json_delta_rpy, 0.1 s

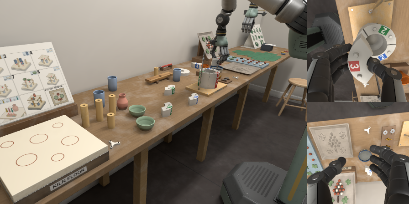R 501 -370 352, 0 0 -100, 0 100 0, 49, tips 0 -35 144, 23 33 146, 0 33 146, -23 33 146. L 486 65 204, -7 1 -100, 98 -19 -7, 25, tips 0 20 144, 23 -20 146, 0 -23 147, -23 -19 145. Base. Camera -112 1311 536, 60 -67 -44, -73 -68 5

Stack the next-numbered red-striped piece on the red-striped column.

{"right": {"grip": 0.40}, "left": {"position": {"x": 1.1, "y": -0.3, "z": -3.4}, "rotation": {"roll": 0.1, "pitch": 0.1, "yaw": -0.3}, "grip": 0.08}}
